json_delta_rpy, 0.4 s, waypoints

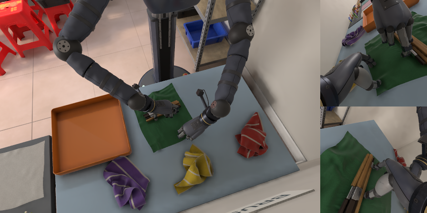R 471 -158 20, 17 6 -98, -10 99 5, 84, tips 15 -3 125, 23 95 127, 7 97 125, -10 40 66, -21 39 59. L 579 -82 16, -9 -1 -100, -22 97 1, 51, tips 15 -14 124, 23 -80 126, 6 -79 125, -10 -40 66, -22 -39 60. Base. Camera 829 -262 847, -44 10 -89, 28 96 -3

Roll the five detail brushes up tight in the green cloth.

{"right": {"position": {"x": -10.6, "y": -2.0, "z": -0.2}, "rotation": {"roll": 0.0, "pitch": 0.1, "yaw": 0.0}, "grip": 0.77, "thumb": {"thumb_x": 0.0, "thumb_y": 12.3, "thumb_z": 1.0}, "index": {"index_x": 0.2, "index_y": 2.7, "index_z": -0.5}, "middle": {"middle_x": 0.0, "middle_y": -6.1, "middle_z": 0.0}, "ring": {"ring_x": 0.0, "ring_y": 0.0, "ring_z": -2.5}, "little": {"little_x": 0.0, "little_y": 0.0, "little_z": -2.0}}, "left": {"position": {"x": -0.5, "y": 0.4, "z": -1.6}, "rotation": {"roll": 0.2, "pitch": 0.2, "yaw": 0.0}, "thumb": {"thumb_x": 0.1, "thumb_y": -0.1, "thumb_z": 0.0}, "index": {"index_x": -0.1, "index_y": 0.2, "index_z": 0.0}, "middle": {"middle_x": 0.0, "middle_y": -0.8, "middle_z": 0.1}, "ring": {"ring_x": 0.0, "ring_y": 0.1, "ring_z": -0.1}, "little": {"little_x": 0.3, "little_y": 0.0, "little_z": 0.1}}}
